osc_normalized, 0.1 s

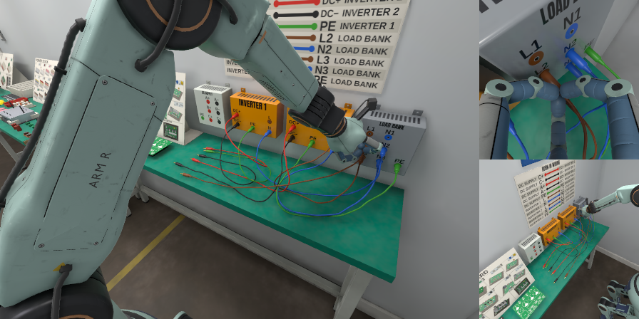R 603 -260 158, 59 -47 -66, -80 -42 -42, 3, tips 0 -9 130, 9 5 132, -9 4 132. Camera -2 -275 519, 66 47 -58, 55 -84 -6

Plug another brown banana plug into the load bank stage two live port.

[-0.025, 0.000, 0.016, 0.000, 0.000, 0.000, 0.74, 0.000, -0.008, 0.002, 0.000, 0.000, 0.000, -0.007, 0.003, 0.001]
